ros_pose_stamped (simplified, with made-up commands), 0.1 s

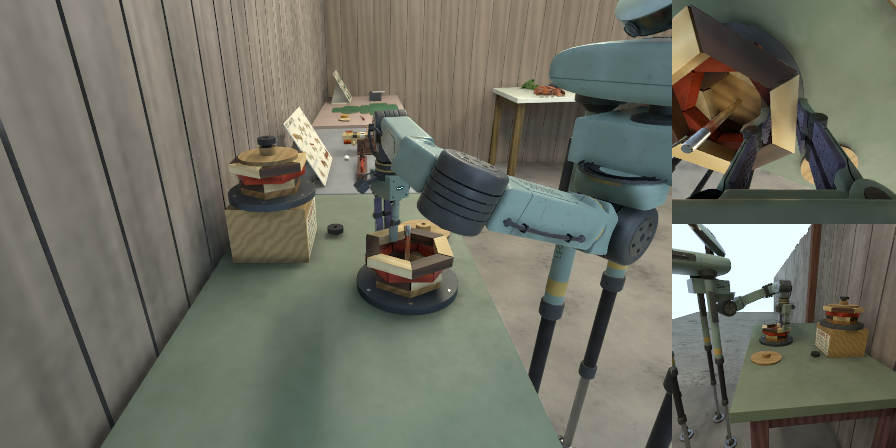R 442 -362 106, 0 0 -100, -3 -100 0, 29. Base. Camera 949 362 531, -41 -81 -42, -88 47 -4
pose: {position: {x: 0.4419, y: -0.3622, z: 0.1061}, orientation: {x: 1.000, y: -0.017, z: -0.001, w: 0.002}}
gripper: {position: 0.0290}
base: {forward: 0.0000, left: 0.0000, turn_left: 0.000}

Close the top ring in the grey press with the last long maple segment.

pose: {position: {x: 0.4416, y: -0.3620, z: 0.1025}, orientation: {x: 1.000, y: -0.017, z: -0.001, w: 0.003}}
gripper: {position: 0.0211}
